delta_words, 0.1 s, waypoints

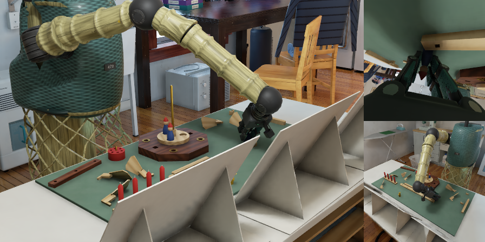R 215 654 1689, -19 71 68, -96 1 -28, 23. Base. Camera 702, -1 34 94, 100 2 0

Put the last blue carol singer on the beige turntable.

R left 7 up 10 near 1 tipaway 0 close 10 B500500500
